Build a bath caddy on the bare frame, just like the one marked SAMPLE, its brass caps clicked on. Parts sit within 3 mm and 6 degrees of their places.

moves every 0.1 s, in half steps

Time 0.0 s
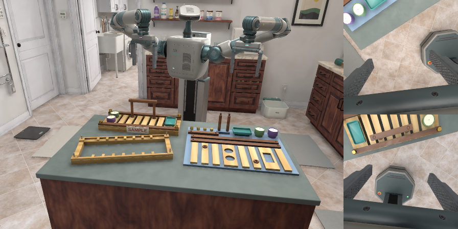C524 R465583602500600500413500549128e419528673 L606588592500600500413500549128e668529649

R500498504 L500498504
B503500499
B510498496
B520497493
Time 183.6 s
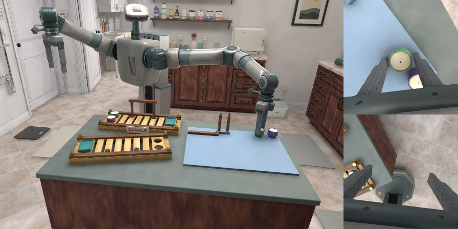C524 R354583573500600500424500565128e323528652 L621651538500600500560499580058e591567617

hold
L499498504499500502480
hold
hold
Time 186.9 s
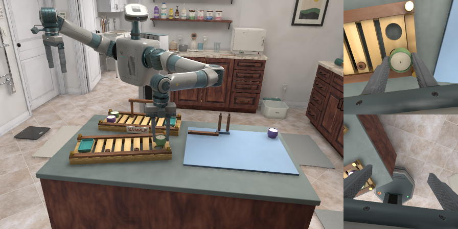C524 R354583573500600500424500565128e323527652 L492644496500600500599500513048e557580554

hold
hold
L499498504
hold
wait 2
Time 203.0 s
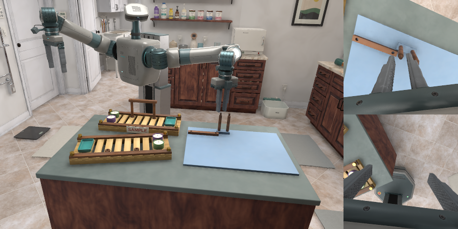C524 R354583573500600500424500565128e323527652 L569626545500600500592500540026e592565626

L499556502e503524499
L499556502
L499548502
L501534503
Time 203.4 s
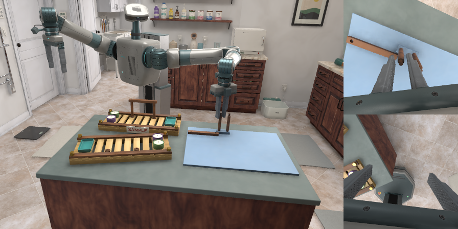C524 R354583573500600500424500565128e323528652 L569634544500600500592500540026e593568626

L501520504
hold
hold
L499498502
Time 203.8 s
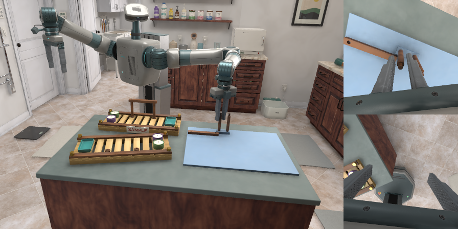C524 R354583573500600500424500565128e323528652 L569638545500600500592500540026e593568627

L499498502500500500473
hold
hold
hold
L499494502
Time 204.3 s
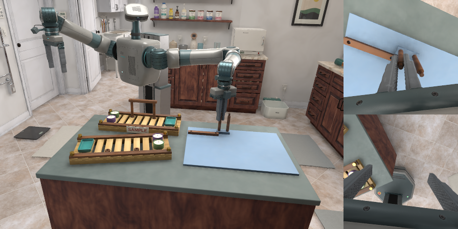C524 R354583573500600500424500565128e323528652 L569638545500600500592500540013e593568626

L499478502
L496458501
L472440490498502499500
L441430476498504499500e494488453
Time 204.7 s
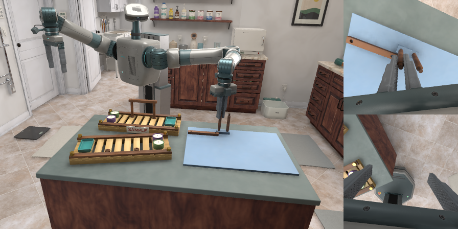C524 R354583573500600500424500565128e323528652 L569634544500600500592500540013e592567626

L407436462500506500500
L387448453500506500500
L376462449502508501500
L370472447500508500500
